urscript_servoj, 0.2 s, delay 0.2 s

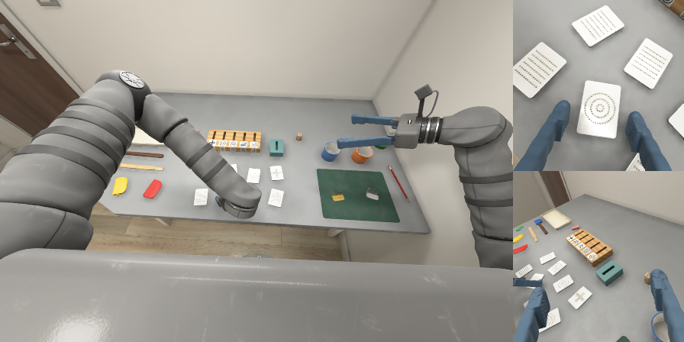R joints 6 49 9 118 -109 84 -57, 496 -264 260, 44 76 -47, 84 -54 -7, 124. L joints 88 10 -132 126 -164 107 129, 376 122 22, 43 31 -85, 58 -81 0, 70. Camera 89 3 653, 54 2 -84, 4 -100 0
servoj([0.1099, 0.8478, 0.1591, 2.0640, -1.9036, 1.4730, -0.9949]) # right
rq_move(0) # right
servoj([1.5404, 0.1803, -2.3098, 2.1936, -2.8586, 1.8686, 2.2575]) # left
rq_move(110) # left

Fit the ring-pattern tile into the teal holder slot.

servoj([1.5391, 0.1778, -2.3131, 2.1892, -2.8572, 1.8617, 2.2623]) # left
rq_move(193) # left
